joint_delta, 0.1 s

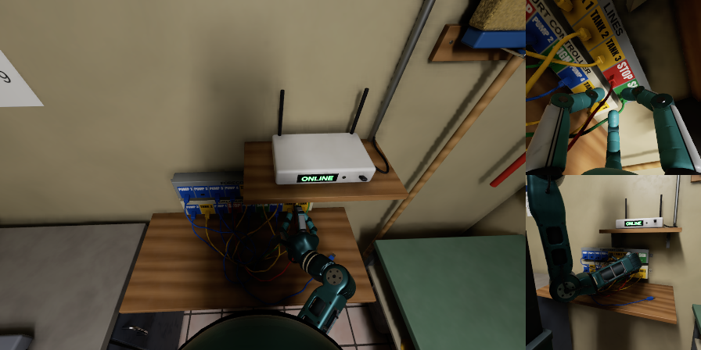R joints 42 -3 110 66 -88 -1, 510 -121 1064, 100 1 -9, 5 -87 49, 33, tips 0 -24 152, 20 11 152, -24 14 152. Torso joints 779. Base. Camera 109 -2 1678, 68 -2 -73, -3 -100 0

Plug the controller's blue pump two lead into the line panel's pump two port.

R512461583469493569498t500500500i501500500m504498500 B500500500
